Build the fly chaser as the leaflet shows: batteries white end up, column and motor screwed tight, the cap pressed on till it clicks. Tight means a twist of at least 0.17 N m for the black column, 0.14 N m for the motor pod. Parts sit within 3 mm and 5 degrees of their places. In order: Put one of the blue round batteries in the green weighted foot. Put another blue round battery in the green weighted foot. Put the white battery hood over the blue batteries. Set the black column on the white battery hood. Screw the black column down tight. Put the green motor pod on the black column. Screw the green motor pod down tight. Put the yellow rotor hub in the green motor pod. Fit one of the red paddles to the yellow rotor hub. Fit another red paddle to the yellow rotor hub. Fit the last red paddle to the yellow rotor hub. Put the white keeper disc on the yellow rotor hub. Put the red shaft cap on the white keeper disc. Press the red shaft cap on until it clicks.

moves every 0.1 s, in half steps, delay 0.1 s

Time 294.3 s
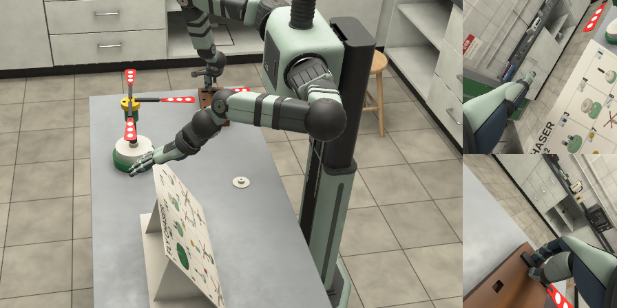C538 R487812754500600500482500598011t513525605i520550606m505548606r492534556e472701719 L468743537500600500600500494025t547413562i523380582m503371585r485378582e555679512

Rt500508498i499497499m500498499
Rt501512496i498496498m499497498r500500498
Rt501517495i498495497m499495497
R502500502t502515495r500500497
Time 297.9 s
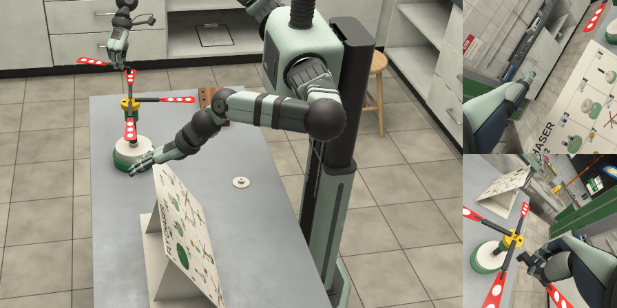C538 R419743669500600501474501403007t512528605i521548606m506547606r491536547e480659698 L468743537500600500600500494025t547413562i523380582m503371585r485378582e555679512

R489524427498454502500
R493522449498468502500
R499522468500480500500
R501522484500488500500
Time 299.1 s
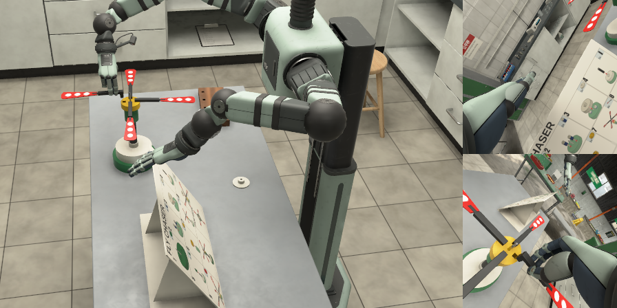C538 R416753650500600500513500401007t512528605i521548606m506547606r491536547e469677690 L468743537500600500600500494025t547413562i523380582m503371585r485378582e555679512

Rt503514496
hold
hold
hold
hold
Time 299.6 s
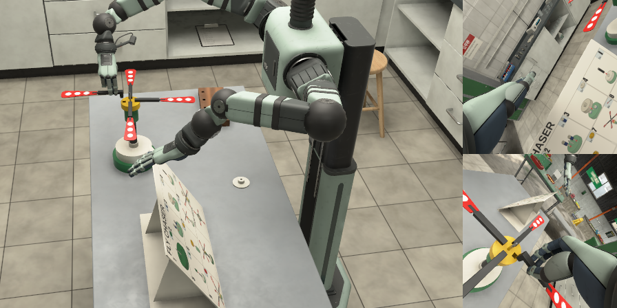C538 R415753650500600500513500401007t513527605i521548606m506547605r491536547e469677690 L468743537500600500600500494025t547413562i523380582m503371585r485378582e555679512

hold
R504500502498500502500
R506500501498498502500
R508502499498494504500
R510504497497492506500
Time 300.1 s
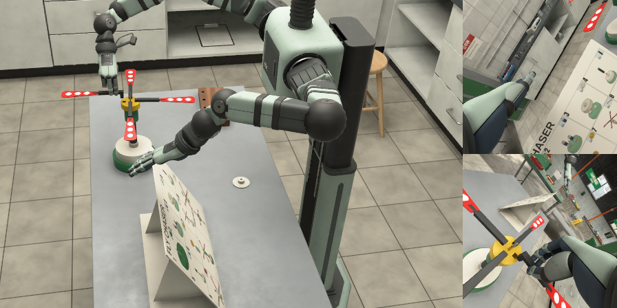C538 R416753650499600499514499401007t513527605i521548606m506547605r491536547e469677691 L468743537500600500600500494025t547413562i523380582m503371585r485378582e555679512

R512504497497492506500
R512504497496494504500
R508506499496496504500
R506510501
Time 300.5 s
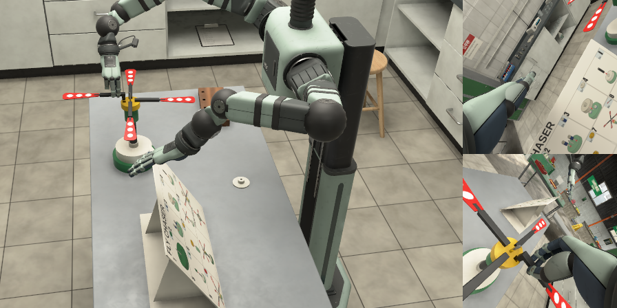C538 R417754649496600497519498402007t513527605i521548606m506547605r491536547e469676690 L468743537500600500600500494025t547413562i523380582m503371585r485378582e555679512

R504510500500498500500
R502508500
R502506502
R504504502
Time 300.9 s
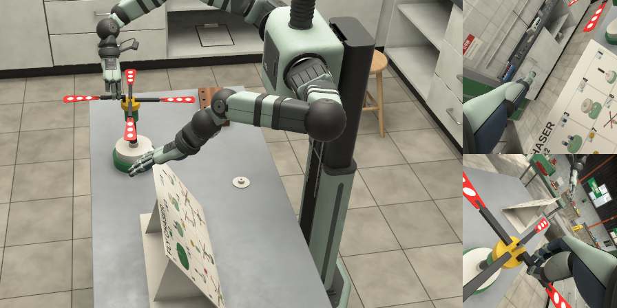C538 R417756649496600497520497402007t513527605i521548606m506547605r491536547e469677689 L468743537500600500600500494025t547413562i523380582m503371585r485378582e555679512

hold
hold
hold
hold
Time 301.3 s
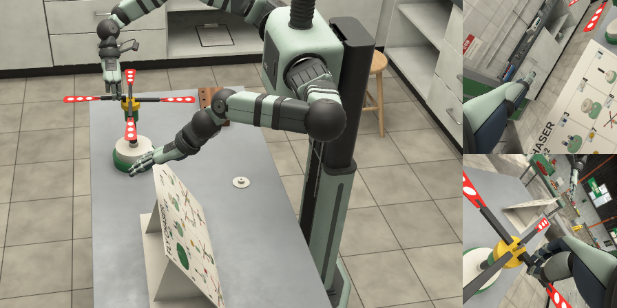C538 R418757649496600497520497402007t513527605i521548606m505547605r491536547e469677689 L468743537500600500600500494025t547413562i523380582m503371585r485378582e555679512

hold
hold
hold
R504498504
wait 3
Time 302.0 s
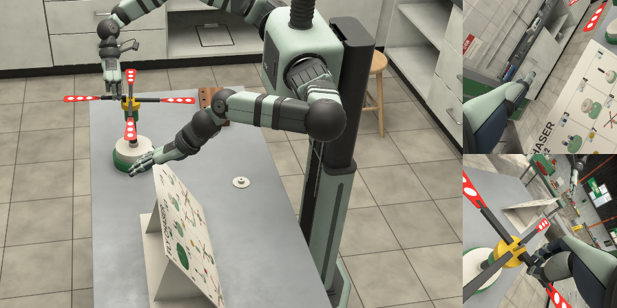C538 R418757649496600497520497402007t513527605i521548606m505547605r491536547e469677689 L468743537500600500600500494025t547413562i523380582m503371585r485378582e555679512

R502500502
R502502502t501515495
R504506502
R504508502
R504510502
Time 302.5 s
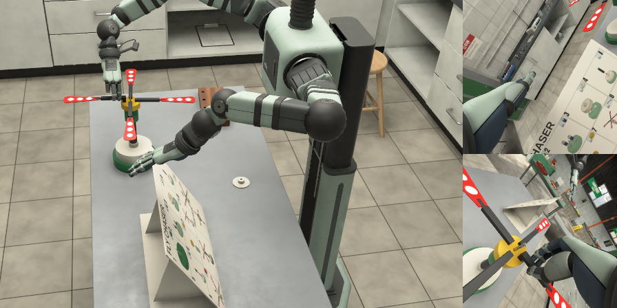C538 R418757649496600497520497402007t513527605i521548606m505547605r491536547e469678689 L468743537500600500600500494025t547413562i523380582m503371585r485378582e555679512

R502508500
R504506502
R504504502
hold
